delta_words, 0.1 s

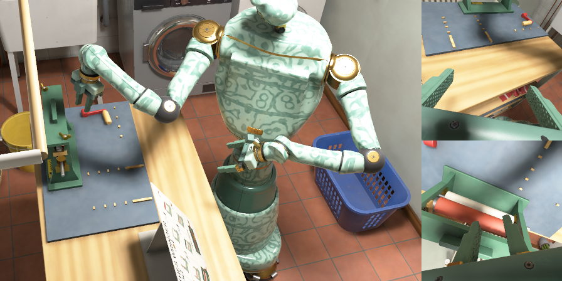R -331 1257 1357, -22 97 -6, 77 14 -63, 33. L 178 1349 1237, -81 53 25, 29 -1 96, 110. Base. Camera 1532, 7 71 70, 100 -9 0

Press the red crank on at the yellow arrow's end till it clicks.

R down 15 away 28 tipaway 4 ccw 18 tipleft 1 L right 0 B500500500
